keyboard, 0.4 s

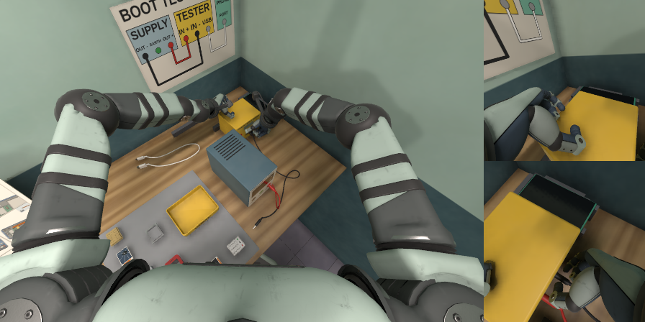R 27 630 489, -76 64 -10, 53 71 47, 12, tips 14 22 91, 14 57 92, 5 37 61, -8 34 55. L -40 571 562, 58 79 19, 20 8 -98, 23, tips 18 -12 90, 14 -58 91, 5 -37 62, -9 -34 55. Base. Head 1 60. Camera 1470, 0 87 50, 100 0 0

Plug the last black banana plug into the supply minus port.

R> d8 r8 s1 x1
